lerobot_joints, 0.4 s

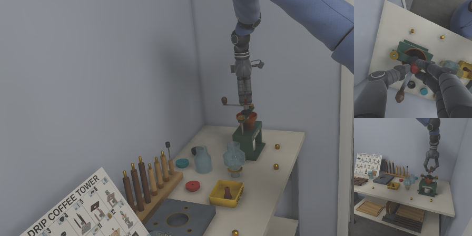R joints 136 28 108 99 41 33 48, 395 -912 1026, -1 0 -100, 6 100 0, 9, tips 0 -16 176, 15 15 177, -15 15 177. Torso joints 684. Base. Camera 506 687 1620, 11 -92 -37, -99 -6 -13
{"j1.pos": 135.7, "j2.pos": 28.0, "j3.pos": 108.4, "j4.pos": 99.2, "j5.pos": 40.9, "j6.pos": 32.6, "j7.pos": 48.3, "grip.pos": 6, "thumb_x.pos": 0.0, "thumb_y.pos": -16.3, "thumb_z.pos": 175.8, "index_x.pos": 15.2, "index_y.pos": 15.5, "index_z.pos": 177.4, "middle_x.pos": -15.2, "middle_y.pos": 15.0, "middle_z.pos": 177.2, "t1.pos": 684.5, "forward.pos": 0.0, "left.pos": 0.0, "turn_left.pos": 0.0}

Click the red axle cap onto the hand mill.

{"j1.pos": 134.1, "j2.pos": 29.2, "j3.pos": 109.8, "j4.pos": 98.9, "j5.pos": 40.5, "j6.pos": 31.1, "j7.pos": 48.3, "grip.pos": 0, "thumb_x.pos": 0.0, "thumb_y.pos": 16.3, "thumb_z.pos": 157.4, "index_x.pos": 15.2, "index_y.pos": -11.0, "index_z.pos": 165.1, "middle_x.pos": -15.2, "middle_y.pos": -10.2, "middle_z.pos": 165.4, "t1.pos": 683.9, "forward.pos": 0.0, "left.pos": 0.0, "turn_left.pos": 0.0}
